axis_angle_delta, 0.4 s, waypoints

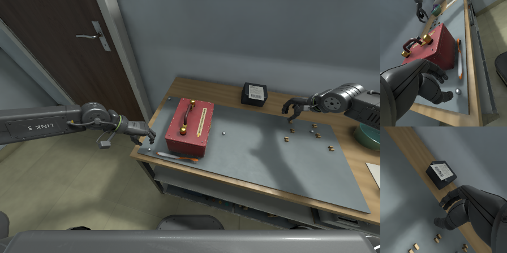R 531 -423 870, 0 0 -100, 100 4 0, 27, tips 13 20 104, 19 59 106, 5 59 105, -9 34 56, -18 33 50. L 413 177 839, 0 -1 -100, -32 95 0, 27, tips 12 -19 104, 20 -59 105, 5 -59 105, -8 -34 55, -18 -33 50. Base. Head 0 52. Camera 128 -1 1307, 61 0 -79, 0 -100 0

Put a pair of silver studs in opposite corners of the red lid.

right position: -2.2 -15.7 -3.0; rotation: -0.02 0.01 -1.00 17.4; gripper: 2.7; thumb: 0.0 0.0 0.0; index: 0.0 -0.1 0.0; middle: 0.0 0.0 0.0; ring: -0.1 0.0 0.0; little: 0.0 0.0 0.0
left position: 0.0 -0.1 0.0; rotation: 0.90 -0.10 -0.42 0.1; thumb: 0.0 0.0 0.0; index: 0.0 0.0 0.0; middle: 0.0 0.0 -0.1; little: 0.0 0.0 0.0
base: 0.0 0.0 0.0
